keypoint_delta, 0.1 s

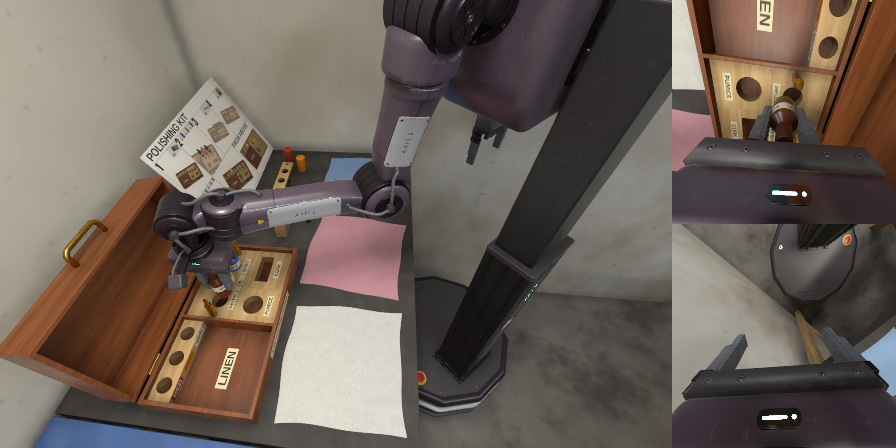R 398 575 786, 0 100 0, -80 0 -60, 110. L -284 592 378, 0 100 1, -100 0 9, 34. Base. Camera 1508, -4 74 67, 100 5 0

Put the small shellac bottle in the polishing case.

R500500500500500500500500500 L485508497533500495465501502 B500500500
